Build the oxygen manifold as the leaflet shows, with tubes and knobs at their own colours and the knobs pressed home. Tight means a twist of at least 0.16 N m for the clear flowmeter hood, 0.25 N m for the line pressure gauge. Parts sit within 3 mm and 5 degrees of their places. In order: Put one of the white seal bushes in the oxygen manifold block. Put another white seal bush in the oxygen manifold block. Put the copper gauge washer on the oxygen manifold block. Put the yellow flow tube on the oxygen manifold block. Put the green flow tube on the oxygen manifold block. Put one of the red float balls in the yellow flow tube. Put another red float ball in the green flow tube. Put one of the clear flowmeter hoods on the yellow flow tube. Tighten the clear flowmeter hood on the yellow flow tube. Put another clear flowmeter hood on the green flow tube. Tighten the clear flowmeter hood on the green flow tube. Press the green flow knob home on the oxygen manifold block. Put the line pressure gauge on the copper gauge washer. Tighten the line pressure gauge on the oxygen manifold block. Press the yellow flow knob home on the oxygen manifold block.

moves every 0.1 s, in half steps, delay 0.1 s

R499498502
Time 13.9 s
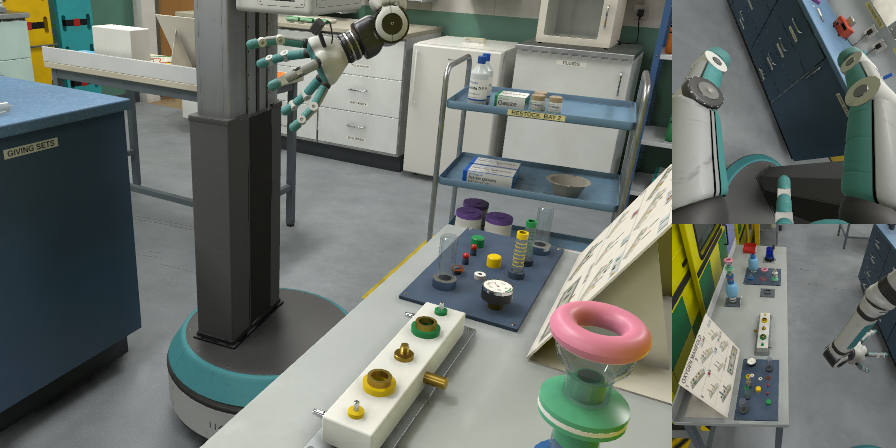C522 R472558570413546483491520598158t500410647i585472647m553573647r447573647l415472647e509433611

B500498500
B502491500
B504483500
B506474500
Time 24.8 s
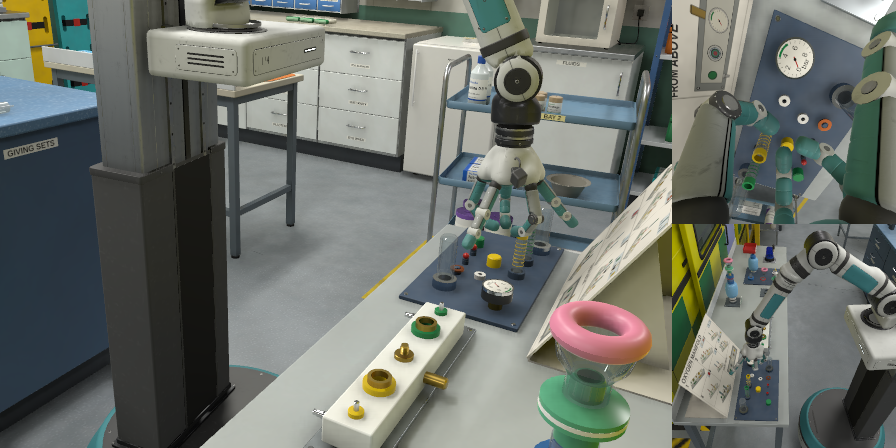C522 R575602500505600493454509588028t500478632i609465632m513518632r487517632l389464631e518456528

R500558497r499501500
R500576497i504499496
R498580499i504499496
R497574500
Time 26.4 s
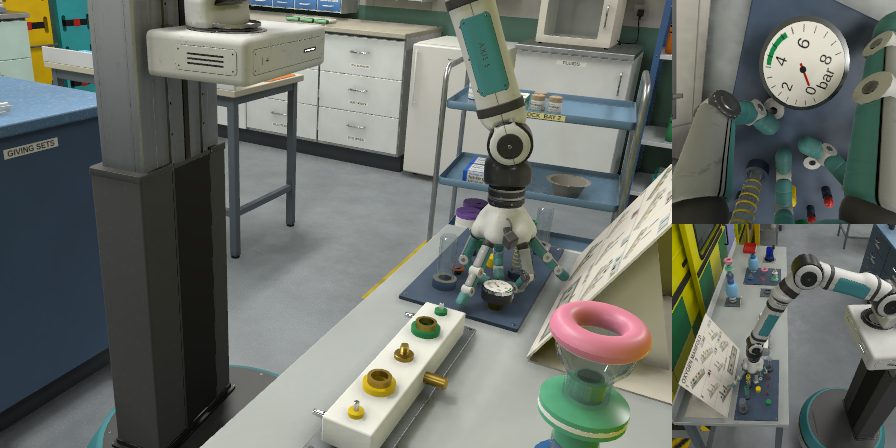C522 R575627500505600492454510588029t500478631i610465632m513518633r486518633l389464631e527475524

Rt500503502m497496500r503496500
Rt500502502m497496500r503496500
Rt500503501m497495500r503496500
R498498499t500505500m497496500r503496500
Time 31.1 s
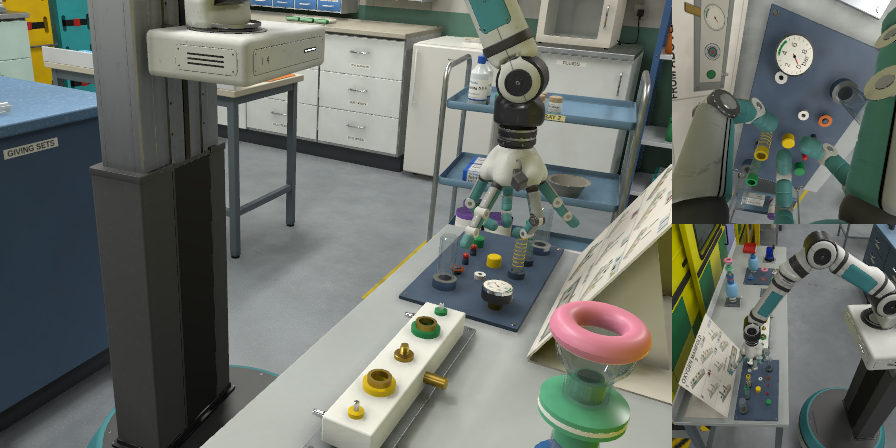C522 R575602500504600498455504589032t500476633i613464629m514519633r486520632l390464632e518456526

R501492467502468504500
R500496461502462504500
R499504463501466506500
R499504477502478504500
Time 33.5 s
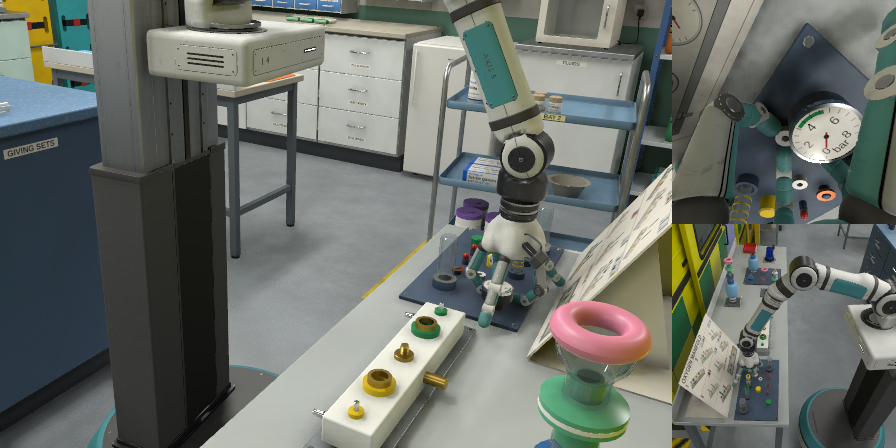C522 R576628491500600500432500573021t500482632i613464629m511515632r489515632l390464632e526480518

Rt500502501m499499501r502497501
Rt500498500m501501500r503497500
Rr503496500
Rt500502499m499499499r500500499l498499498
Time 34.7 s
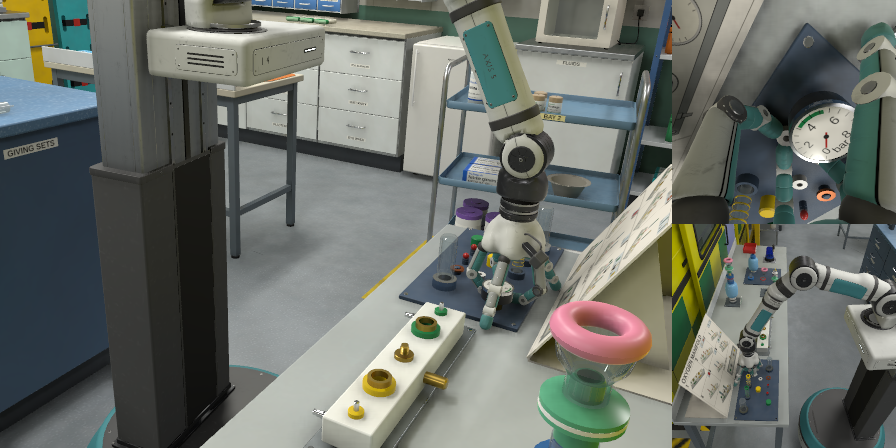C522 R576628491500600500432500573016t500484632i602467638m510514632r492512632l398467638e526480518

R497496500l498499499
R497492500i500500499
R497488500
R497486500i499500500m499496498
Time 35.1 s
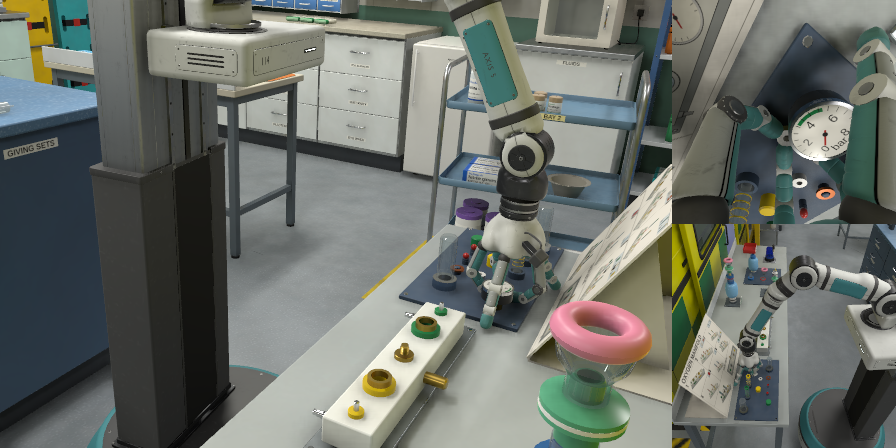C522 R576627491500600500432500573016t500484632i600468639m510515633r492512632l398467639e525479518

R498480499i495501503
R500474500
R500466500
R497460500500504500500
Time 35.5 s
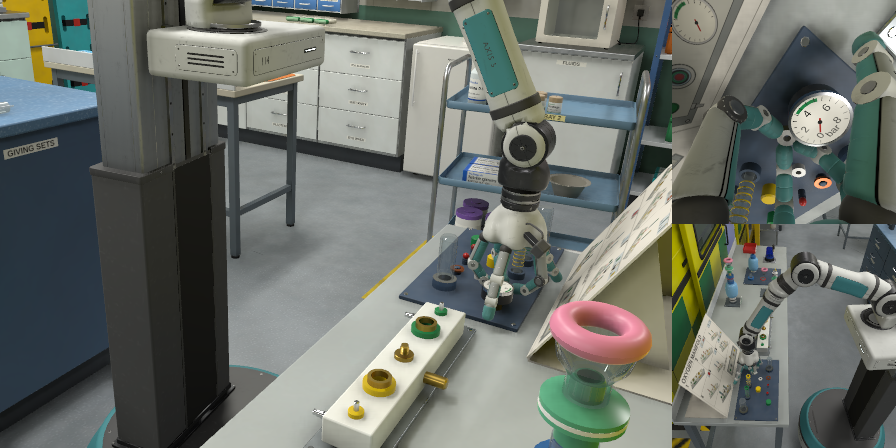C522 R576623491500600500432500573016t500484632i596468641m510514633r492512632l398467639e525477518

R493452495500516497500
R490450490498528496500
R481454479497536493500
R473462466497538490500
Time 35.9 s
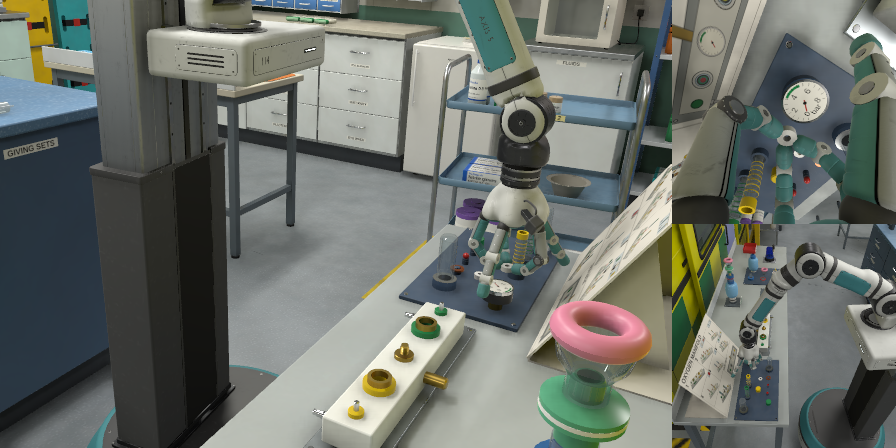C522 R575613490503600498443503582016t500484632i595469642m510514633r492512632l398467639e522468519

R467472457495538489500
R463480455495536489500
R462484454497536490500
R462486454497536490500
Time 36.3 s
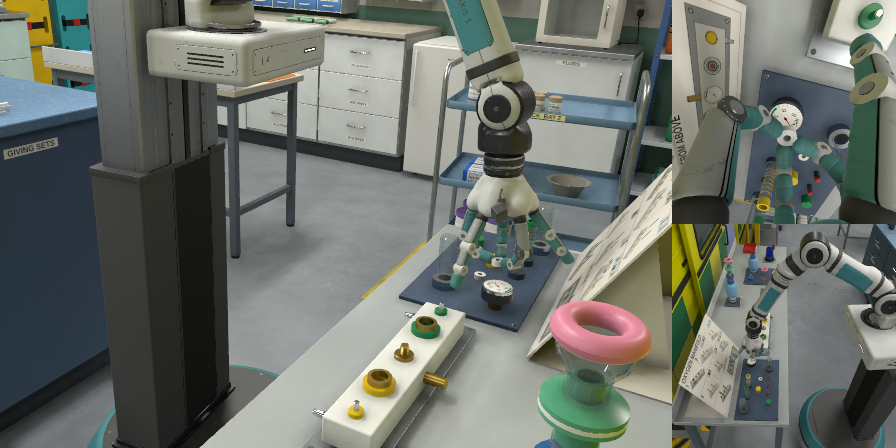C522 R568608481510599494469509595016t500484632i595469642m510514633r492512632l398467639e515461516

R462488454495536489500
R462492454495536489500m498495497
R462494454498538489500
R462494454498538489500
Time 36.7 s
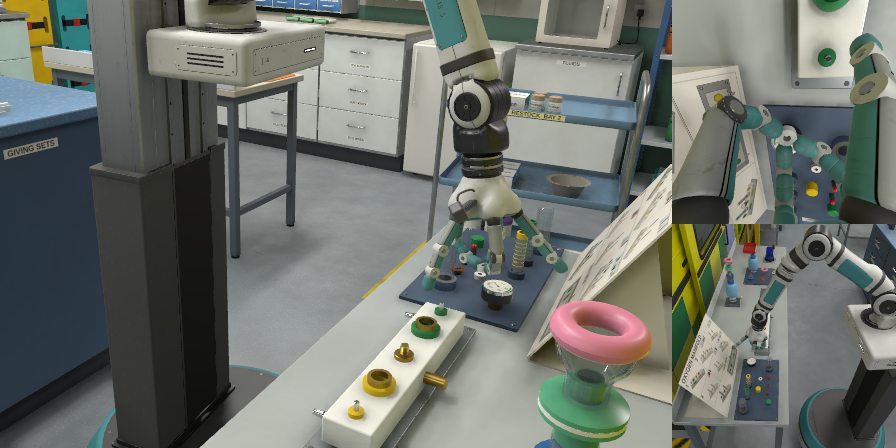C522 R560606470515598488497513599016t500484632i595469642m510514632r492512632l399467639e510457511

R462496454495536489500
R463496452495536489500
R462498454496536488500
R462498454498536489500
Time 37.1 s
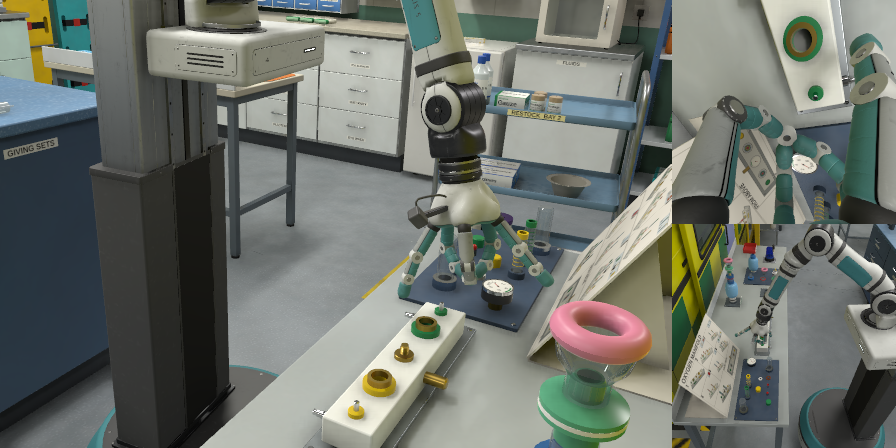C522 R553605460519596481526514596016t500484632i595469642m510514632r492512632l399467639e505456507

R463498452501536491500
R463498452505536493500
R463498452507536497500
R463498452510536500500
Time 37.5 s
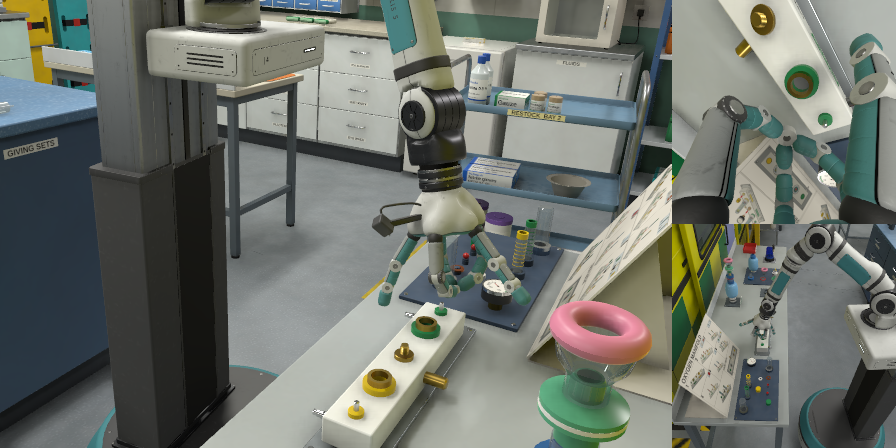C522 R545605449519596478551509585016t500484632i595469642m510514632r492512632l399467639e500457502

R463500452512536501500
R463500452513536502500
R463500452512536504500
R463502452510536502500
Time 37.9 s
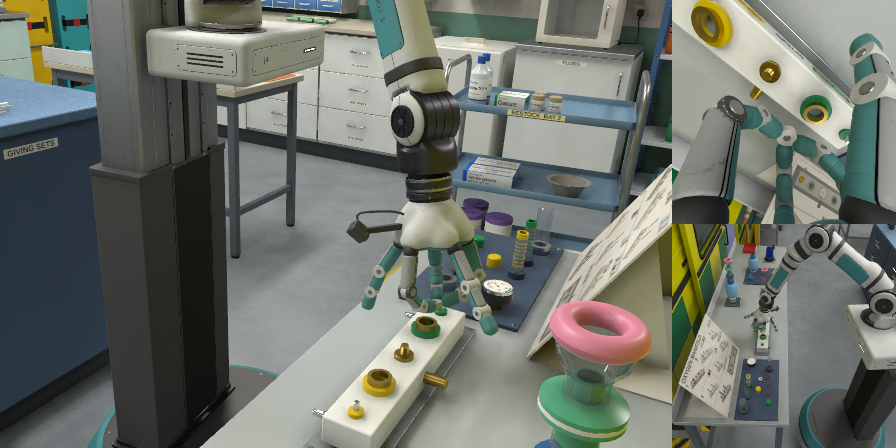C522 R537605439513598482573503569016t500484632i595469642m510514632r492512632l399467639e496459496

R463502452510536502500r499500501
R465500453510536502500
R464502453510536502500
R464502453510536502500t500502499m497496497r501499498
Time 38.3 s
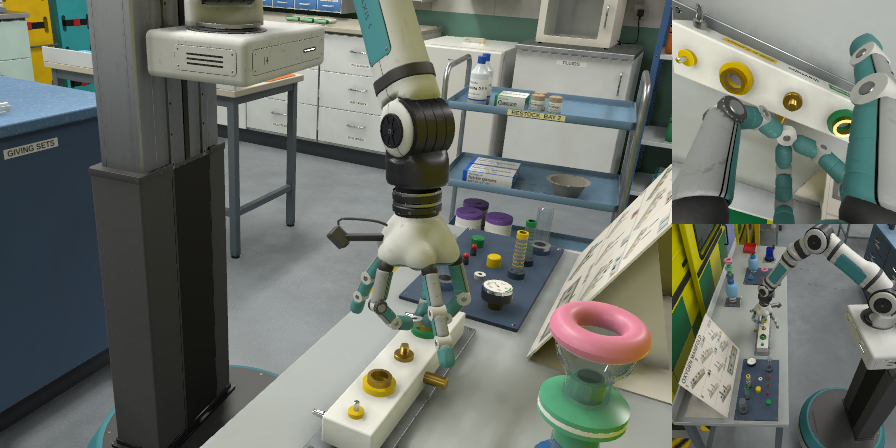C522 R529606428507599488589500547016t500484632i595469642m510514632r491512632l399467639e492464491

R465502456509536501500
R467502460509536501500
R473502466509538504500m498496497r500499500
R478502472509538504500
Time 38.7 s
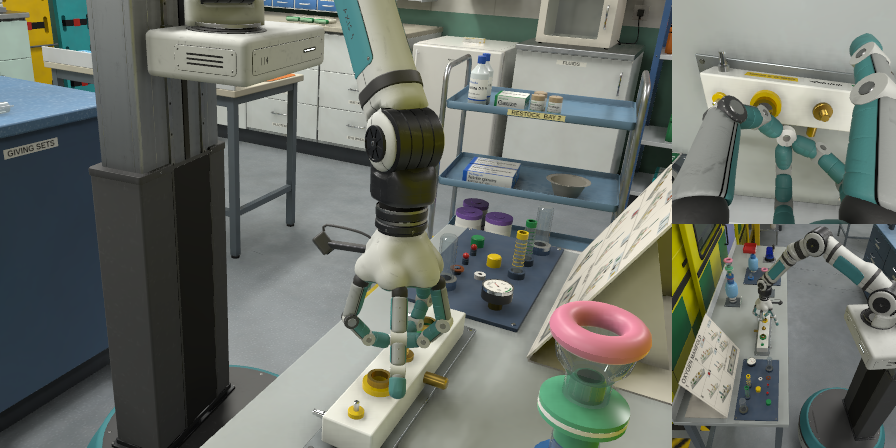C522 R522607419503600495598498520015t500484632i595469642m509514632r492511631l399467639e488470485

R482500477508536503500
R485500482506534502500
R491498491502522501500
hold
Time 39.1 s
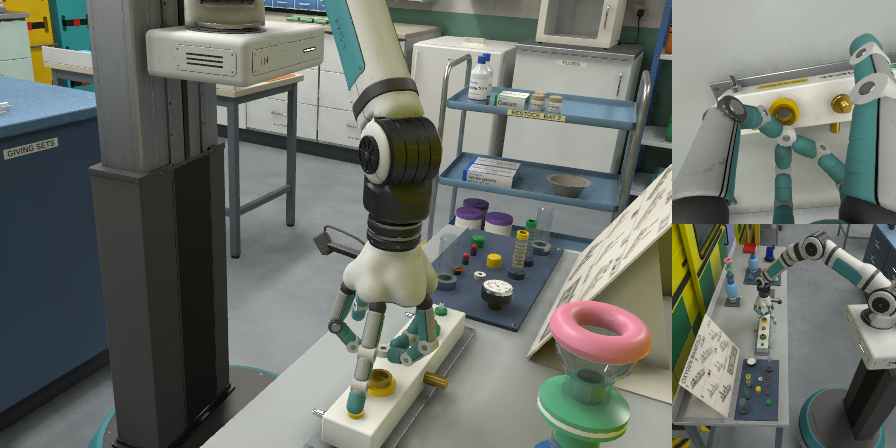C522 R519608414500600500600500494015t500484633i595469642m509514632r491511632l399467639e486476482

R500496503500500500500
hold
hold
hold
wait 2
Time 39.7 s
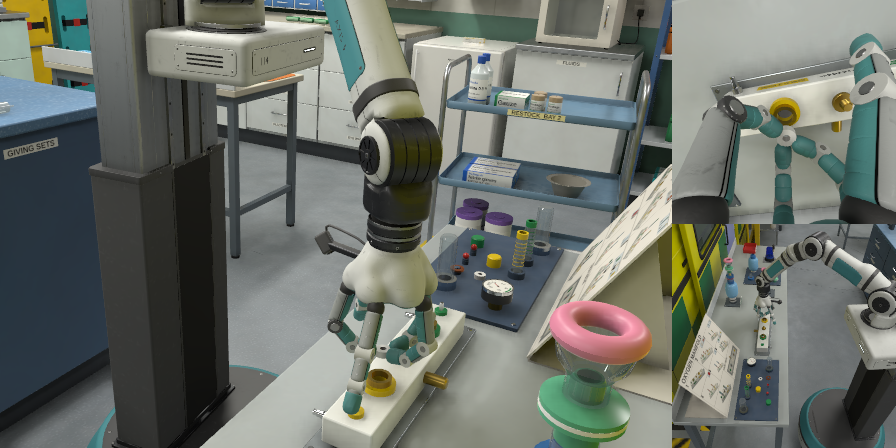C522 R519608414500600500600500493015t500484633i595469642m509514632r491511632l399467639e486476482

R499496504
hold
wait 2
R497514500t500503498m499496498r501500500
R496530499
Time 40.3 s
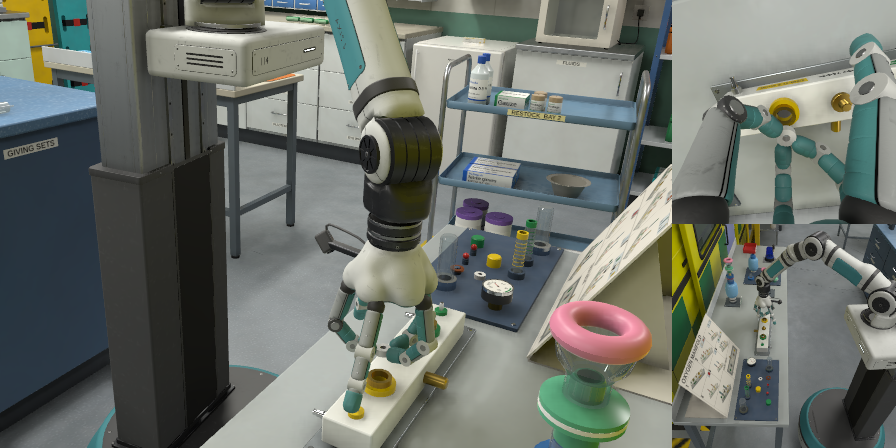C522 R519608414500600500600500493015t500484633i595469642m509514632r491511632l399467639e486476482

R497532500
R498522503
R498514503
R499510502
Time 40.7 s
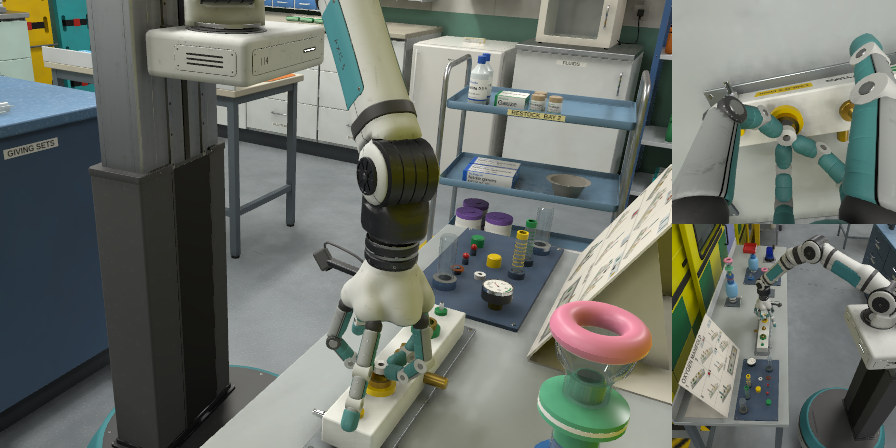C522 R518614414500600500600500493015t500484632i595469642m510514632r492511632l399467639e487480480

hold
hold
hold
hold
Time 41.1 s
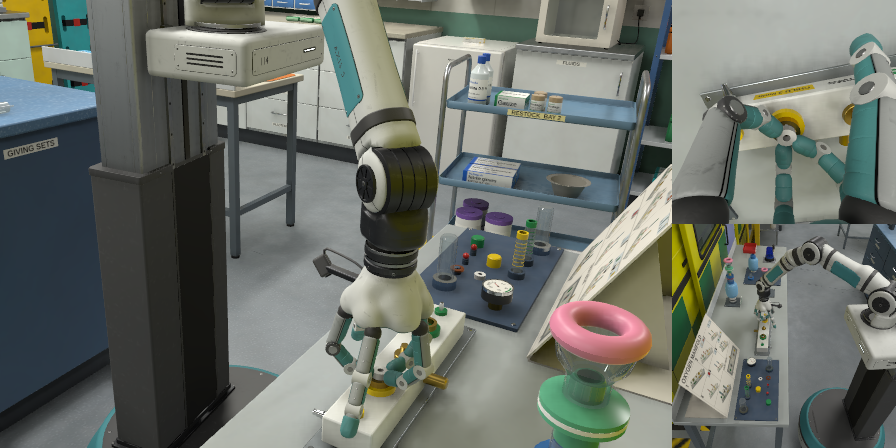C522 R518616414500600500600500493015t500484632i595469642m510514632r492511632l399467639e487482480

hold
R498498503
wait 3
Rt500501499m499498499l499500499
Rt500500501m500499500l499500500
Rt500499500m500501500r500501500
Rm501501500r499501500
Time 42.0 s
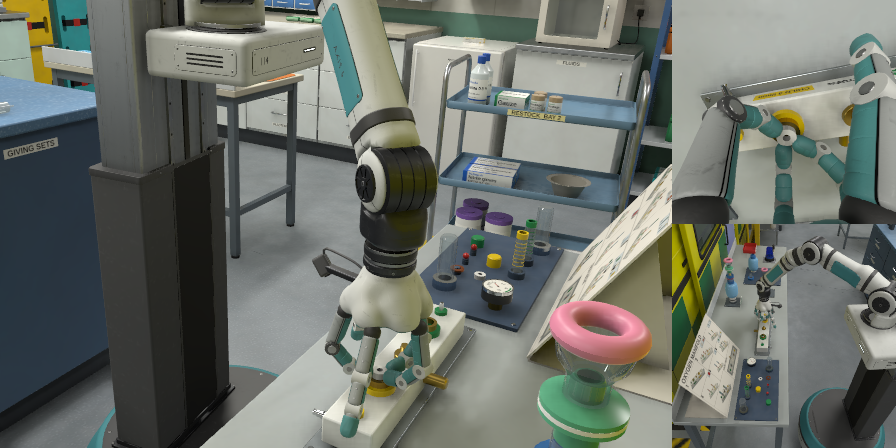C522 R518615414500600500600500493016t500484633i595469642m510514632r492511632l399467640e487482480

Rt500499500r499502500
Rt500498500m501501500r499502500
Rt500495500m503504500r497504500
Rt500494500m504504500
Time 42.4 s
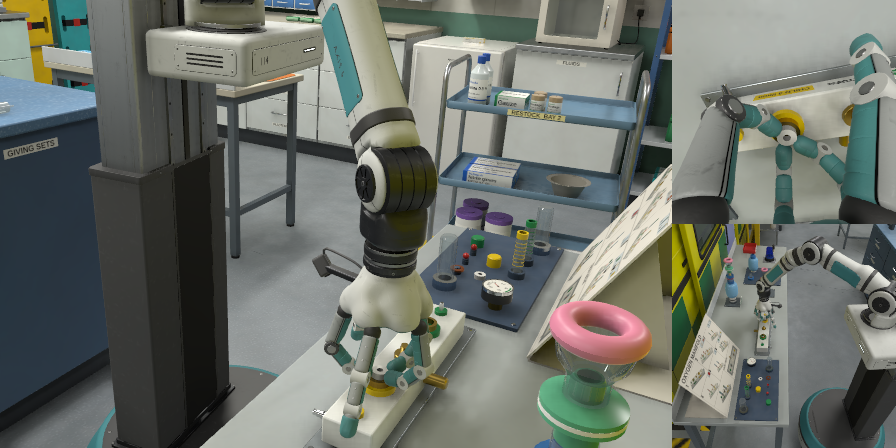C522 R518616414500600500600500493019t500482632i595469642m510515632r491513632l398467638e487482480

Rt500495500m502503500
Rt500499500m501501500
Ri508498495m500499500r499502500l495498497
Ri512496491l492497494
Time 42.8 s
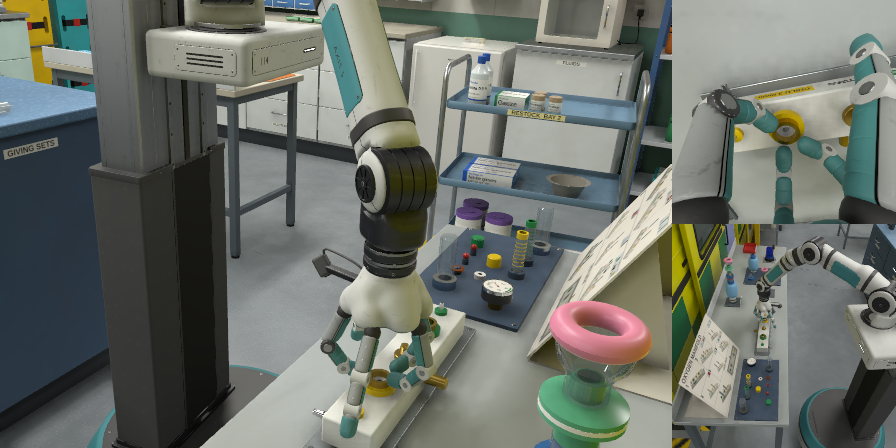C522 R518616414500600500600500493028t500477632i595469642m513519632r488516632l398467638e487482480

Ri513496491l492497493
Ri510497492r499501501
Ri506498495l496499496
R500490503i503499497
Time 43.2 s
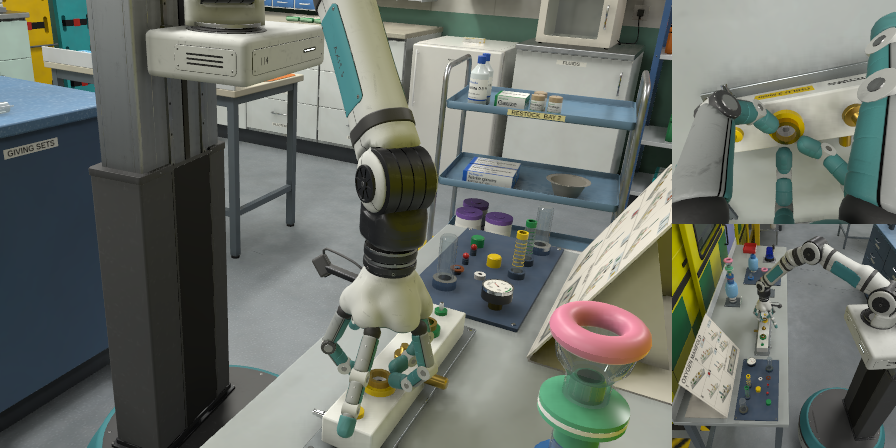C522 R518616414500600500600500493028t500478632i610464632m513518632r487517632l390464632e487482480

R499480504
R504474512498508499500t500498500m501502500r499502500
R512474525497524498500i504499497
R520476538493534495500t500499500
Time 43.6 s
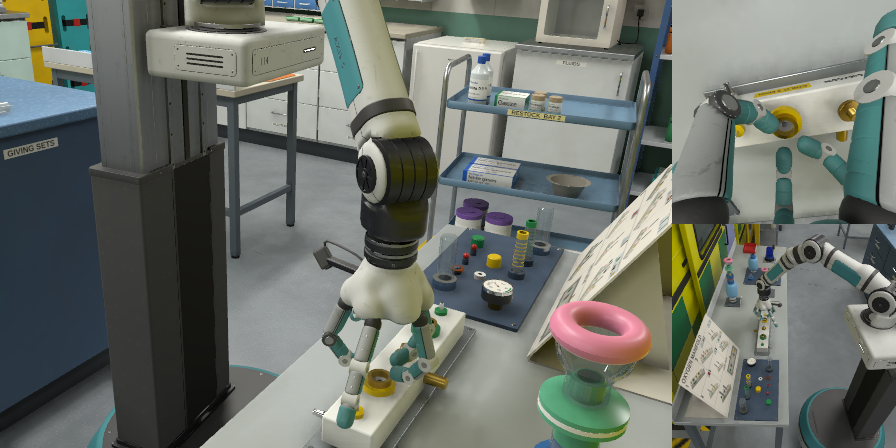C522 R518613415500600500600500491029t500477632i610464631m513518632r487518633l388464629e487478481

R523478548492536494500i502500498
R525482554492536494500
R527486558493538493500
R527488558494538491500
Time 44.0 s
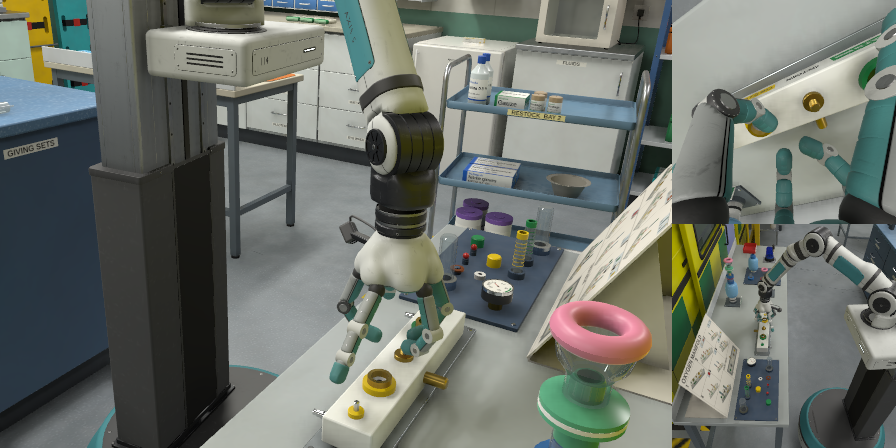C522 R523608424503600494594495466032t500476632i613464629m514520632r486520633l388464629e489469486

R527488558494536488500
R527488558494536488500
R530490558496536488500
R530492558496536488500
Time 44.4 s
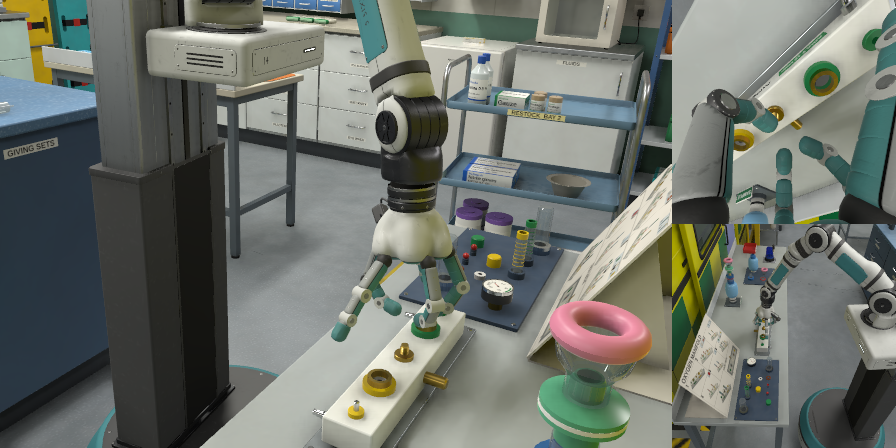C522 R530606436508599487580486441032t500476632i613464629m514520632r486520633l388464629e493461493

R527492558498536486500
R527492558499536484500
R527494558499536484500
R527494558500534483500
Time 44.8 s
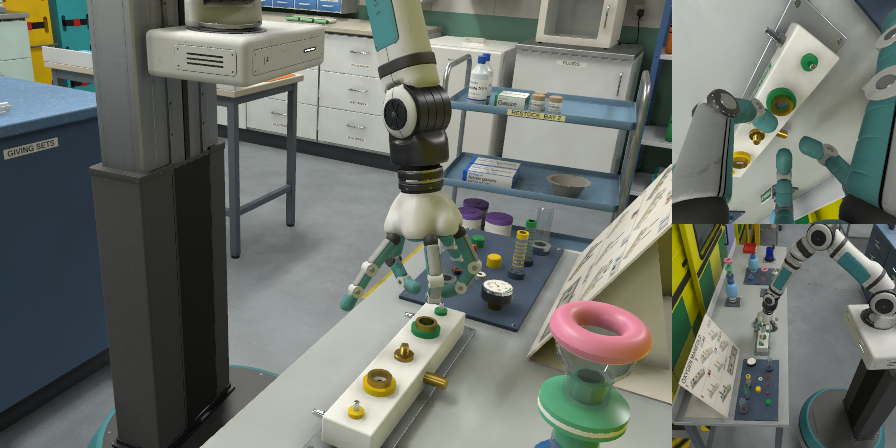C522 R537605448514597482559477423032t500476632i613464629m514520632r486520633l388464629e496455499

R527494558503534482500
R529492557505536486500
R530494558511536491500
R530494558515536496500
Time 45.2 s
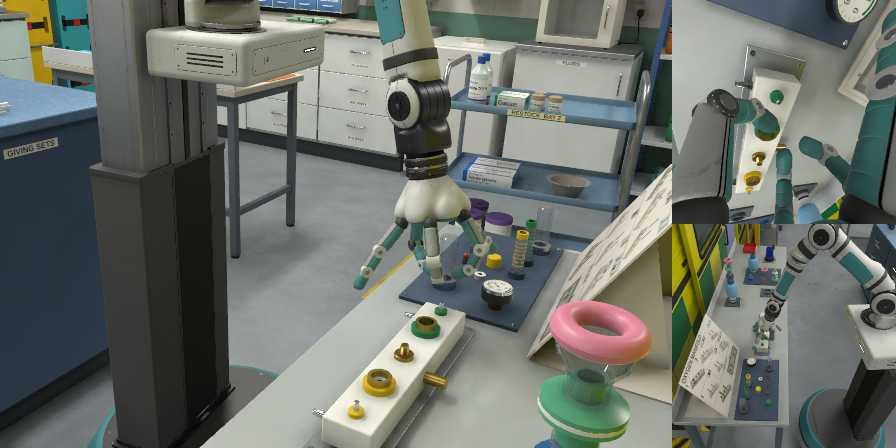C522 R543604460520596479534473410032t500476632i613464629m514520632r486520633l388464629e500452506

R531494556516536499500
R531494556516534499500
R529494557516534499500
R529494557514536500500
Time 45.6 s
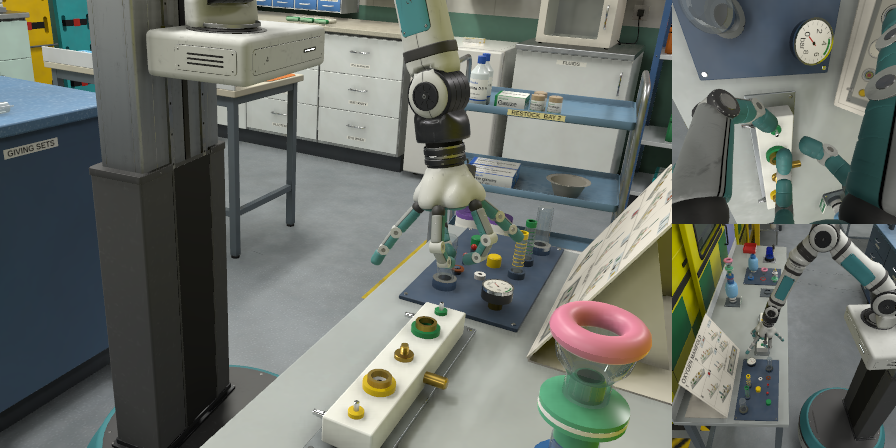C522 R550603473517597485508483402032t500476632i613464629m514520632r486520633l388464629e504451512

R530496555515536503500
R530496555515536503500
R529496557513536502500
R529496557512536504500
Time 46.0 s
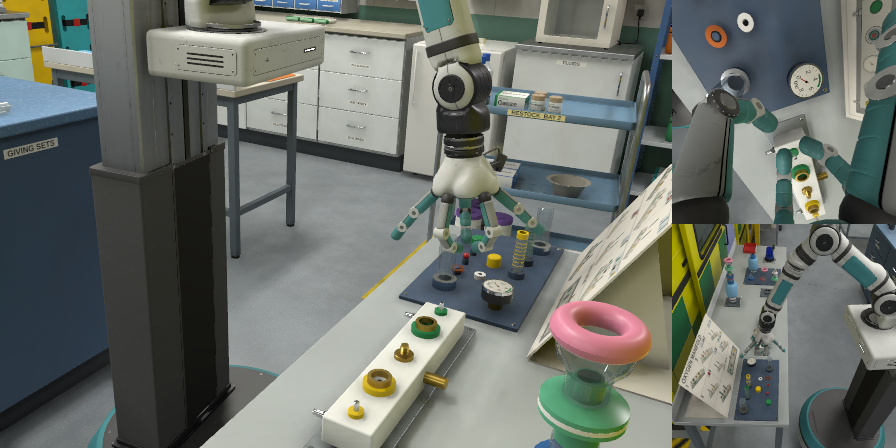C522 R556602485512599491481494402032t500476632i613464629m514520632r486520633l388464629e508450518

R530496555511538505500
R528496554510538507500
R528496551507536507500
R524496546507536507500
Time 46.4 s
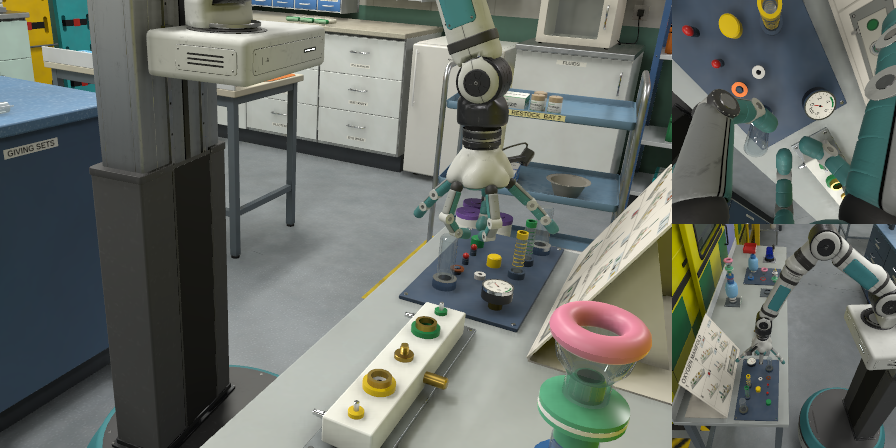C522 R563602497506600496454500411032t500476632i613464629m514520632r486520633l388464629e513451524

R520498541504536508500
R516498533501536508500
R513498526499536509500
R509498516498530506500
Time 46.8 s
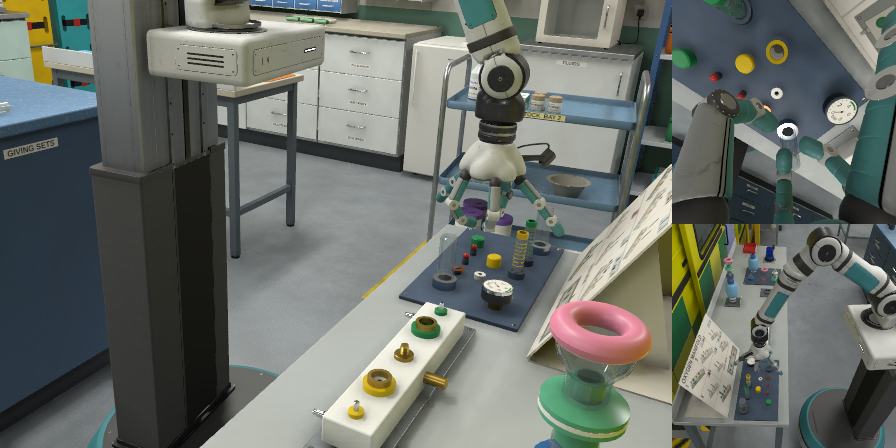C522 R567601507499600498432498427032t500476632i613464629m514520632r486520633l388464629e517453529

R503498507
hold
hold
hold
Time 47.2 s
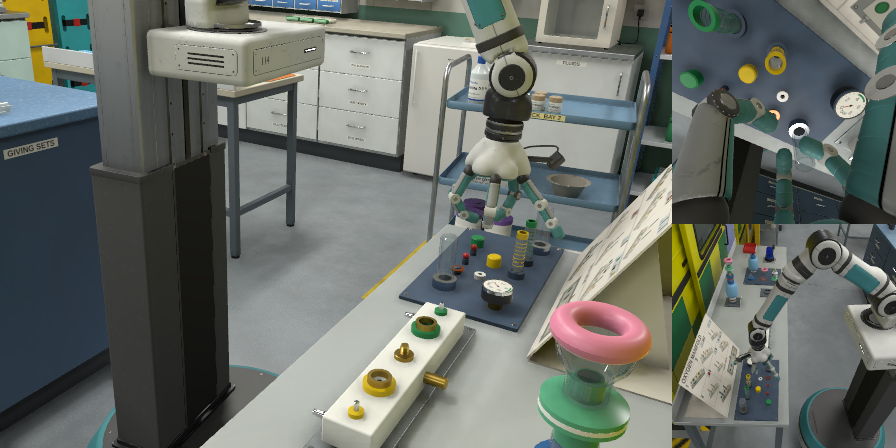C522 R569601509496600498423496436032t500476632i613464629m514520632r486520633l388464629e518454531

hold
hold
R498498496
R496498495
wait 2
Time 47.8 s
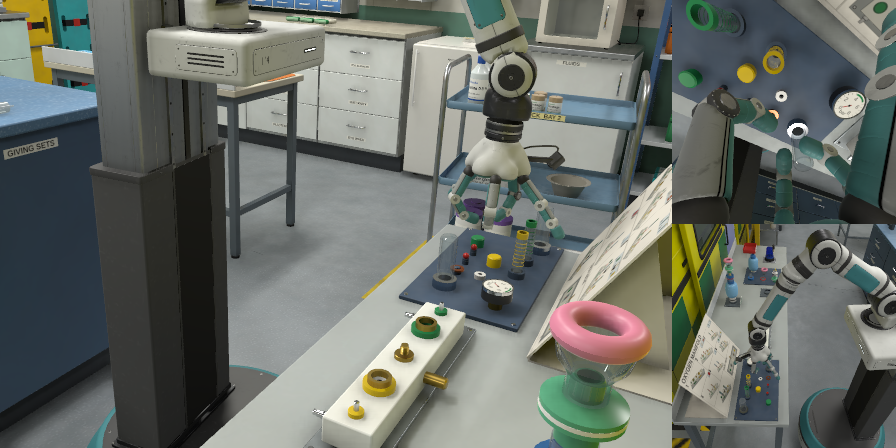C522 R568601508496600498423496436032t500476632i613464629m514520632r486520633l388464629e518454531

hold
R497522498
R497548498
R497572498
R498580496
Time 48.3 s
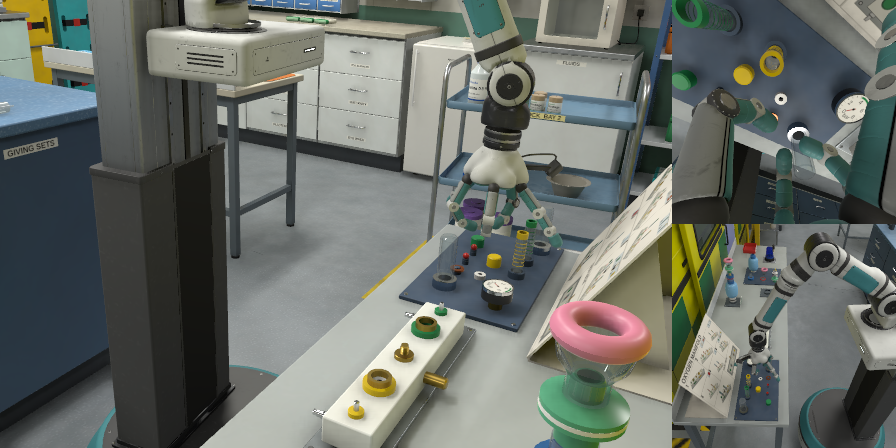C522 R568607508496600498423496436032t500476632i613464629m514520632r486520633l388464629e520458530

R497578498
R497568500
R497550500
R497532500
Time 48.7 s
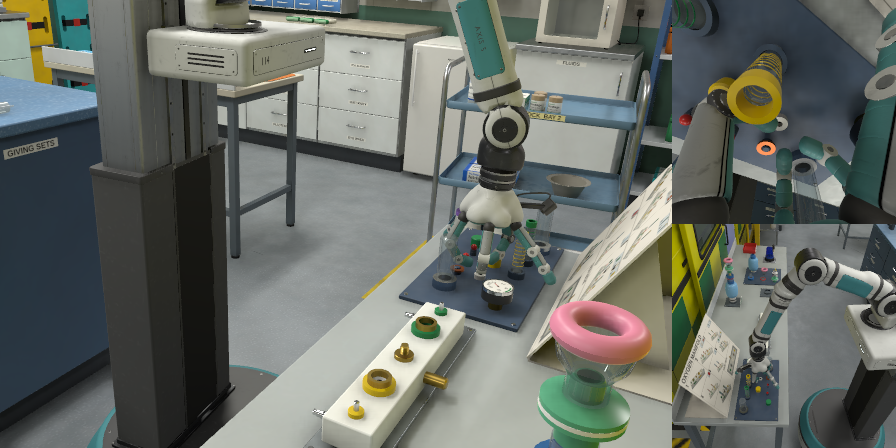C522 R568623508496600498423495436032t500476632i613464629m514520632r486520633l388464629e526470527

R498514499
R498504499
hold
Rt500501500m499499500r501498500
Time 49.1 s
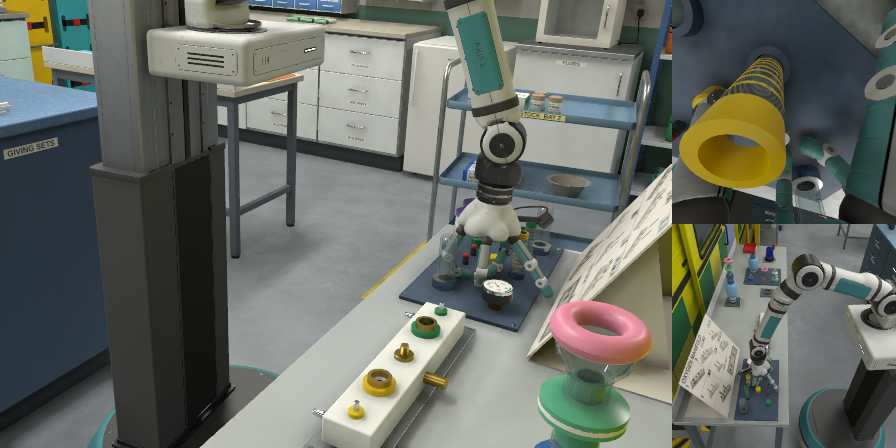C522 R568628508496600498423496436032t500477632i613464629m514520632r486519633l388464629e528474526

Rt500504501m497496500r503496500
Rr503496500
Rt500504501m497496500r503496500
Rt500504500m497496500r503496500
Rt500504500m497496500r503496500
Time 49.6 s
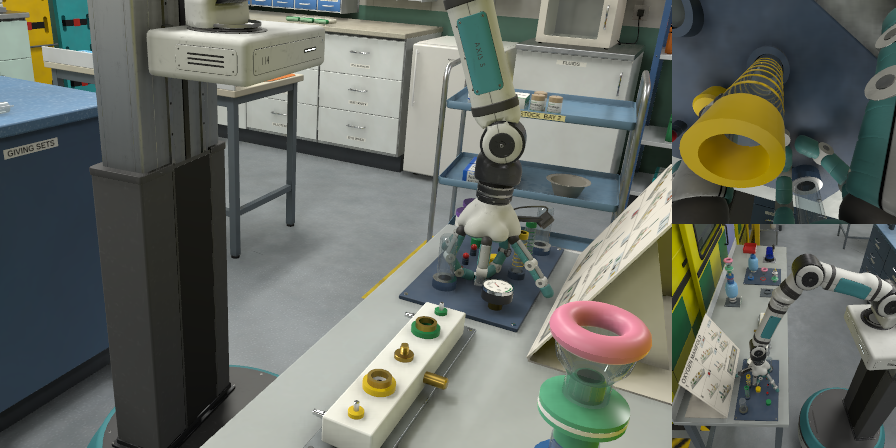C522 R568628508496600498423496436022t500481632i613464629m511515632r489515633l388464629e528474526

Rt500502500m497496500r501498500
Rt500499500m497496500r500500499
Rm497496500
Rt500502499i499500501m500499499r502497498
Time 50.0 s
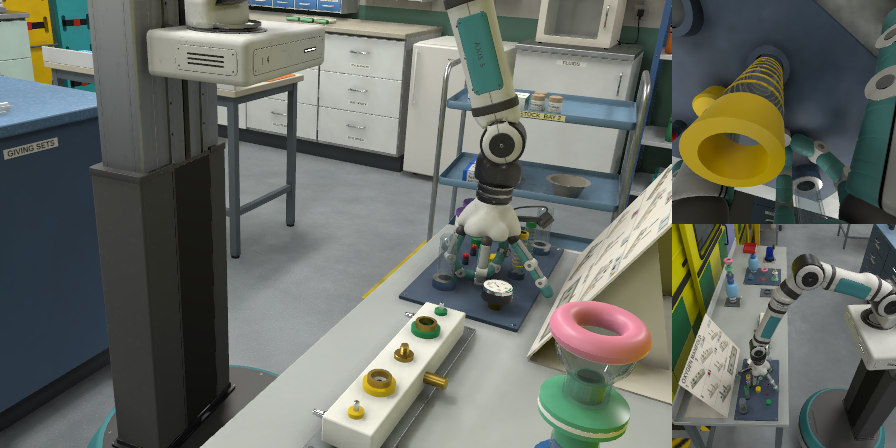C522 R568628508496600498423496436017t500483632i613464629m508511633r490514633l388464629e528474526

Rt500504498i495501505m499499498r503496498l504501504
Ri494501505m500500498r502497498l506502505
Rt500502499i494502505r501497499l506502505
Ri496502504l506502505
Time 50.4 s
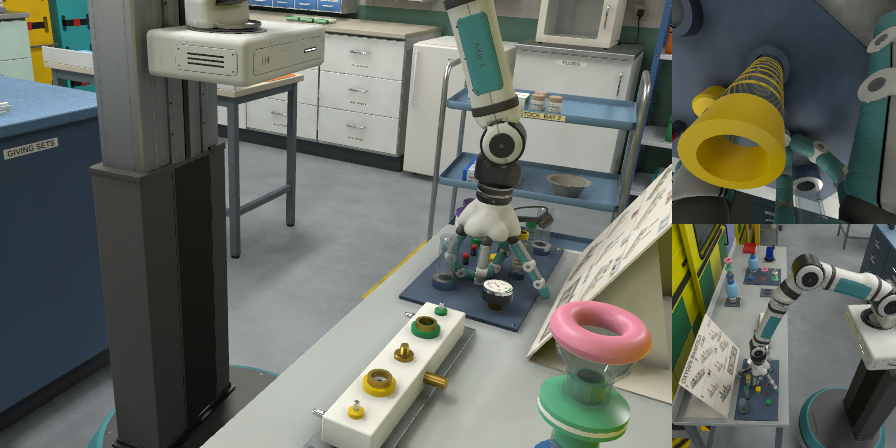C522 R568628508496600498423496436016t500483632i607465634m508511632r491514633l392465633e528474526

Rt500502499i495502504l506502505
hold
Ri498500501
Rt500503498i497501502r501496498
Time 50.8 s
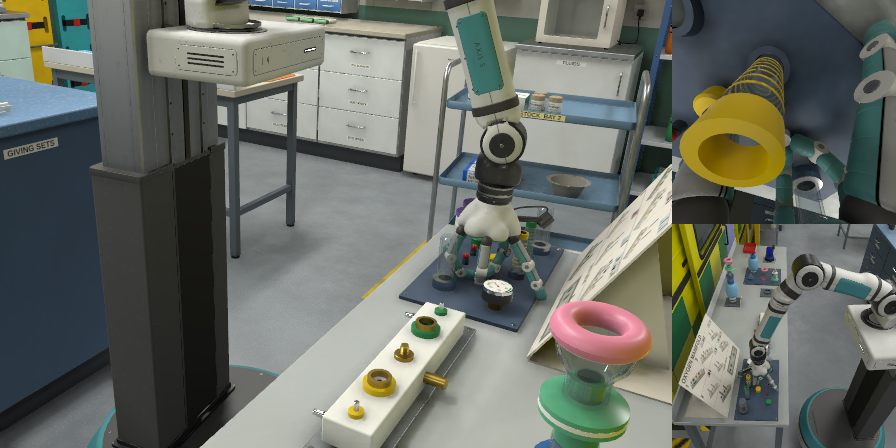C522 R568628508496600498423496436016t500483632i604466637m508512632r491514633l393465634e528474526

R497496498i496501503m499498499l506502504
R497492498i494502504
R497490500l506502504
R497484500m499499499r502497498l506502504
